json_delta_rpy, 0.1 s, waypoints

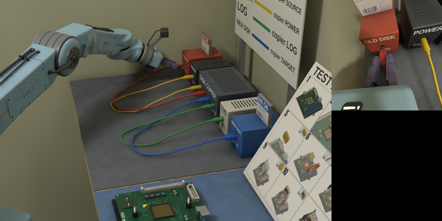R 872 -177 49, 53 -71 -47, -80 -60 1, 15. Camera -570 -725 723, 82 33 -47, 36 -93 -1

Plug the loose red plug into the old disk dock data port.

{"arm": {"position": {"x": 4.7, "y": -5.2, "z": 1.0}, "rotation": {"roll": 0.3, "pitch": -0.2, "yaw": 0.3}, "grip": 0.00}}
